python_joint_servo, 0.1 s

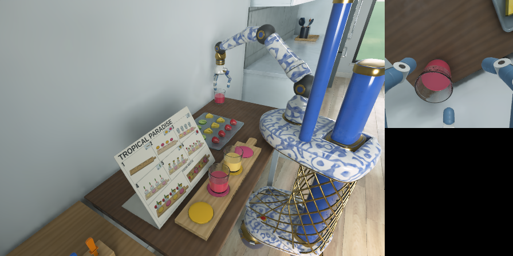R joints 1 46 7 69 -5 66 -42, 634 25 154, -1 0 -100, 67 74 -1, 98, tips 0 -57 147, 49 29 147, -49 28 147. Torso joints 592. Base. Camera -421 1006 691, 70 -49 -52, -59 -81 -4
arm.servo_j([0.020, 0.805, 0.114, 1.205, -0.093, 1.144, -0.740])
arm.gripper.move(0.098)
arm.move_thumb(0.000, -0.057, 0.147)
arm.move_index(0.049, 0.029, 0.147)
arm.move_middle(-0.049, 0.028, 0.147)
torso.move(0.592)
base.move(0.000, 0.000, 0.000)

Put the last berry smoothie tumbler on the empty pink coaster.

arm.servo_j([0.054, 0.932, 0.096, 0.996, -0.084, 1.216, -0.741])
arm.move_index(0.050, 0.029, 0.147)
arm.move_middle(-0.050, 0.029, 0.147)
